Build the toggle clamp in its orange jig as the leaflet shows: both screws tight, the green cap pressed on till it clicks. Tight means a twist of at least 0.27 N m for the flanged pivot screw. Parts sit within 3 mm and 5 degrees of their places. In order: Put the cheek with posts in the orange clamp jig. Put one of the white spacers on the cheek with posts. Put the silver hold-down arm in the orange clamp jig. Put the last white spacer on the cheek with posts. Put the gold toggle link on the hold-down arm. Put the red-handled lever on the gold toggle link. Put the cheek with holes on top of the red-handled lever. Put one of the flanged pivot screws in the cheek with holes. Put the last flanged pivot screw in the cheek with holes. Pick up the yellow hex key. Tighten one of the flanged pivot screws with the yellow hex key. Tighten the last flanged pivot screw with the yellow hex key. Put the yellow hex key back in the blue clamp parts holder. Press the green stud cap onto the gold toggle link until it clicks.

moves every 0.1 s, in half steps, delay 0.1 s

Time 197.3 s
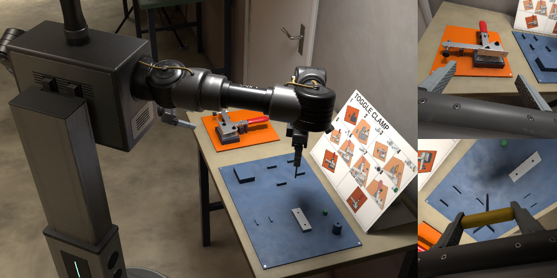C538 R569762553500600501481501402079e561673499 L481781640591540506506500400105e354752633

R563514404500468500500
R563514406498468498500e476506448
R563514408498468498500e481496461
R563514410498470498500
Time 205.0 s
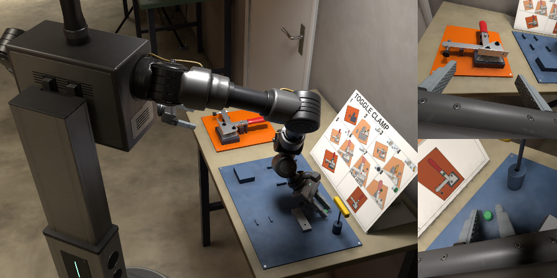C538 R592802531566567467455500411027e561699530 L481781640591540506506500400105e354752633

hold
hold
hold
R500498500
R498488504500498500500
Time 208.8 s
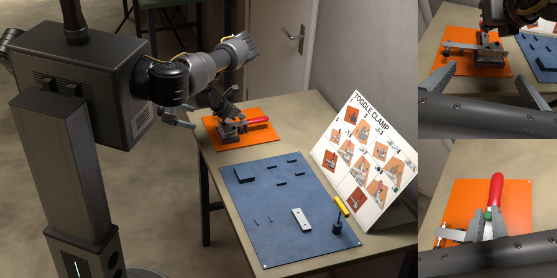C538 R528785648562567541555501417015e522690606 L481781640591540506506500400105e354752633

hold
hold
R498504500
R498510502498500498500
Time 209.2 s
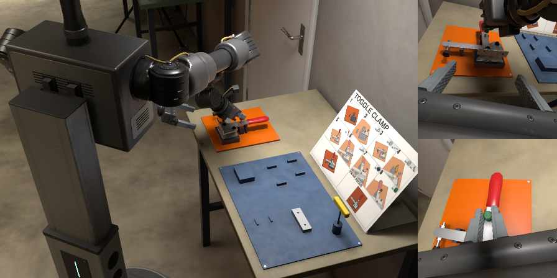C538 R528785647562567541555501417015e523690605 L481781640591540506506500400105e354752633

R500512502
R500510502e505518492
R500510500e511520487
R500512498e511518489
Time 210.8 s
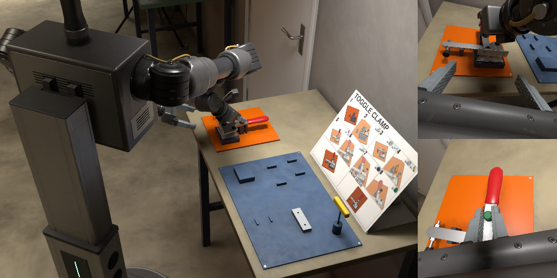C538 R528790647562567541555499417015e524698602 L481782640591540506506500400105e354752633

hold
hold
R498498500 L500500498
hold
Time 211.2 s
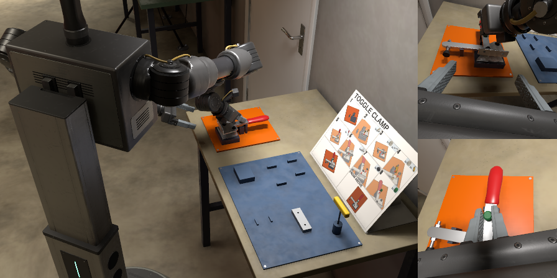C538 R528789647562567541555499417015e525697602 L481781640591540506506500400105e354752633

hold
R498496500
R498494500
R500494500
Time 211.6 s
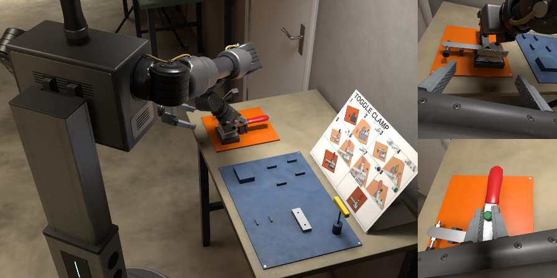C538 R528789647562567541555499417015e525697602 L481781640591540506506500400105e354752633

hold
hold
R500490500
R500484500
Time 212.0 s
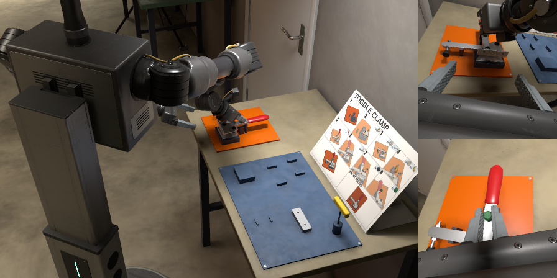C538 R528789647562567541555500417015e525697602 L481781640591540506506500400105e354752633

R500482500
R498488498
hold
R500498500
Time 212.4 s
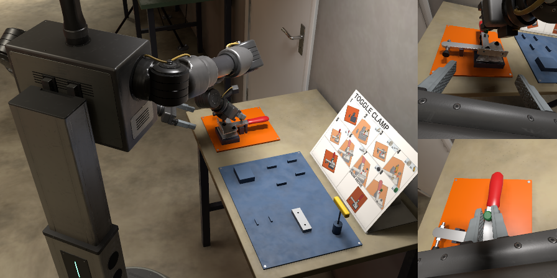C538 R528786647562567541555500417015e526695602 L481781640591540506506500400105e354752633

hold
hold
R500506498
R500512498502500500500
R500514498
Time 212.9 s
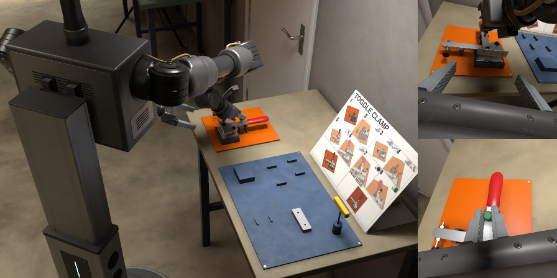C538 R528786647562567541555500417015e526695602 L481781640591540506506500400105e354752633

R500514500
R500516500
R500518500
R500520500
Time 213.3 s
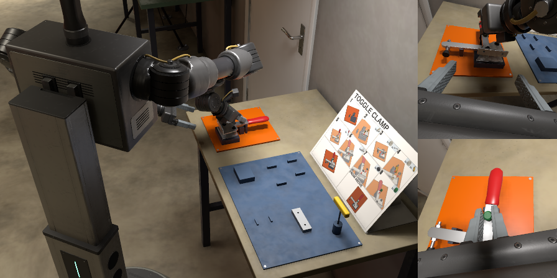C538 R528790647562567541555500417015e525697601 L481781640591540506506500400105e354752633

R498522500
R498522498
hold
R498516498
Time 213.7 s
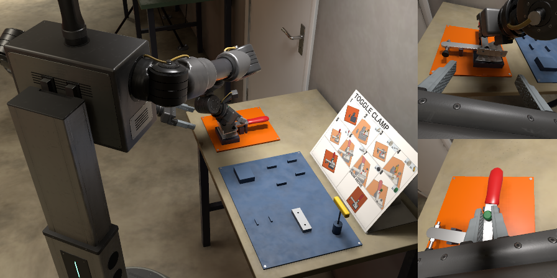C538 R529790648563565542555500417015e524699601 L481781639591540506506500400105e354752633

R498510500 L502502504
R498504500
R498500500
R498496500
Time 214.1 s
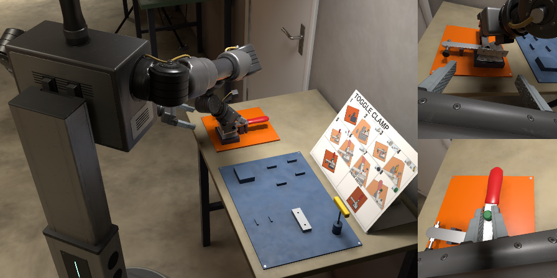C538 R529790648563566542555500417015e524699601 L481782640591540506506500400105e354752633

R498492498 L500498500
R500492498500500502500
hold
L500500498
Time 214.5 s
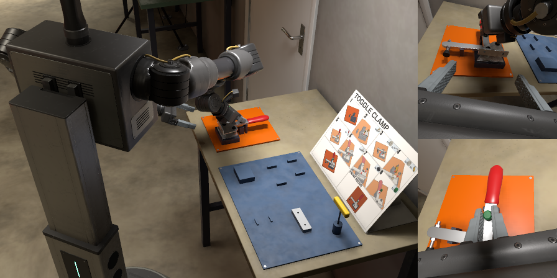C538 R528790647562567541555500417015e525698601 L481781640591540506506500400105e354752633

hold
hold
R498500500
R500502500
hold
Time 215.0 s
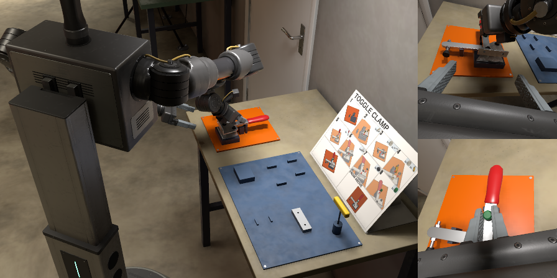C538 R528790647562567541555500417015e526698601 L481781640591540506506500400105e354752633

R500500500500500500515
R498500500500500500510
hold
hold
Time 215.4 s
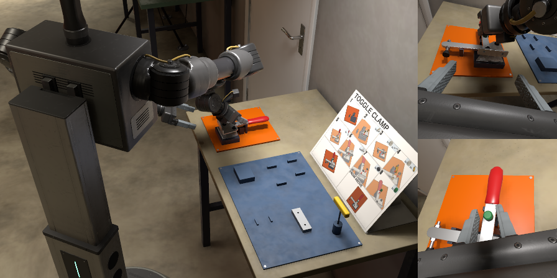C538 R528790647562567541555501417030e526698601 L481781640591540506506500400105e354752633

R500500500
hold
R500498498
R496486496
R488472493500500500535
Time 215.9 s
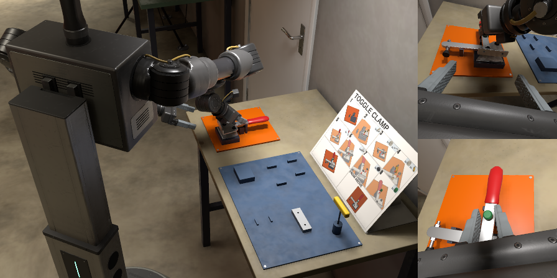C538 R528790647562567541555500417025e526698601 L481781640591540506506500400105e354752633

R477466486e487486513
R462466477e468474532
R450462470e432444559
R448458468e403420573
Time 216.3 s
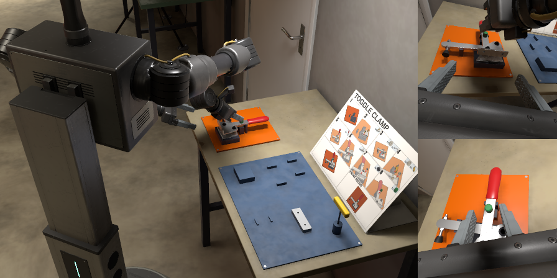C538 R522783644561567542555501417049e523694604 L481782640591540506506500400105e354752633

R446452466e389418568
R448454464e392428554
R452456465e397438541
R458462467e416452526 Le500502496
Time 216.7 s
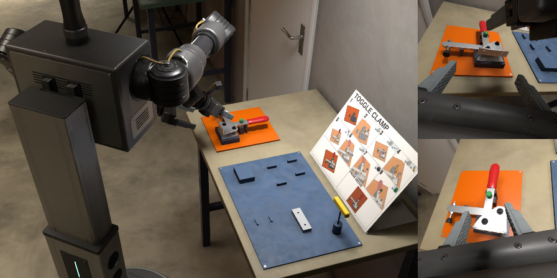C538 R511773637561567542556501417060e503678617 L481782640591540506506500400105e354752633

R468470478498502500500e443468516
R477480486e463476507 Le500502498
R488488493e478486504
R496496496498500500500
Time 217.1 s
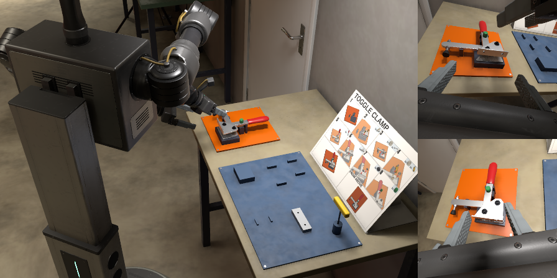C538 R505767632561567541555501417060e489671621 L481781640591540506506500400105e354752633

hold
R500502500
hold
hold
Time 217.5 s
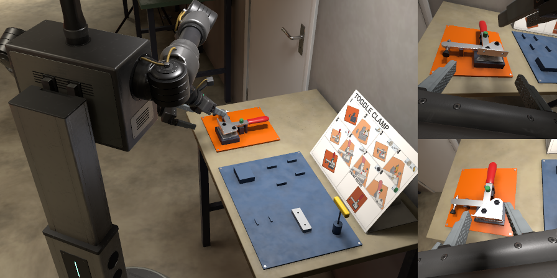C538 R505767632561568541555500417060e488670621 L481781640591540506506500400105e354752633

hold
hold
hold
hold
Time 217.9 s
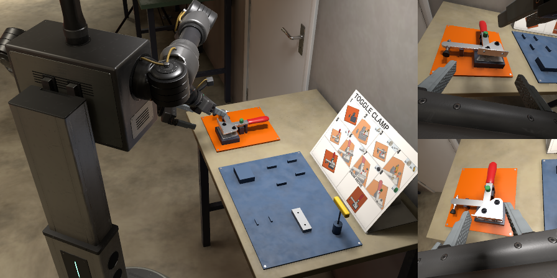C538 R505767632561568541555500417060e488670621 L481781640591540506506500400105e354752633

hold
hold
